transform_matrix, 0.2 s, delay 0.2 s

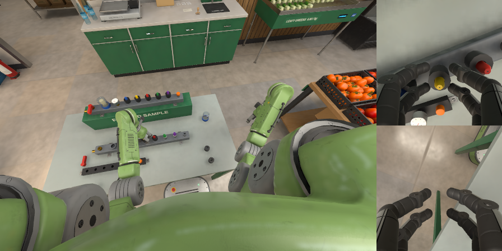R 403 -477 971, 0 0 -100, -42 91 0, 22, tips 18 -19 146, 18 19 147, -18 19 146, -18 -19 146. L 441 210 899, 0 -1 -100, -39 -92 1, 28, tips 18 22 147, 18 -22 147, -18 -22 146, -18 22 147. Base. Head -10 62. Camera 96 -13 1643, 46 -8 -88, -18 -98 0
right matrix: -0.905 -0.425 -0.002 0.403 -0.425 0.905 0.002 -0.477 0.000 0.003 -1.000 0.971; gripper: 0.022; thumb: 0.018 -0.019 0.146; index: 0.018 0.019 0.147; middle: -0.018 0.019 0.146; ring: -0.018 -0.019 0.146
left matrix: 0.920 -0.391 -0.002 0.441 -0.391 -0.920 -0.006 0.210 0.000 0.006 -1.000 0.899; gripper: 0.028; thumb: 0.018 0.022 0.147; index: 0.018 -0.022 0.147; middle: -0.018 -0.022 0.146; ring: -0.018 0.022 0.147
base: 0.000 0.000 0.000
head: -0.179 1.079

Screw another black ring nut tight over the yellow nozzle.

right matrix: -0.905 -0.425 -0.002 0.404 -0.425 0.905 0.003 -0.477 0.000 0.003 -1.000 0.971; middle: -0.018 0.020 0.147; ring: -0.018 -0.019 0.147
left matrix: 0.889 0.459 0.001 0.441 0.459 -0.889 -0.004 0.210 -0.001 0.004 -1.000 0.899; gripper: 0.027
head: -0.181 1.078
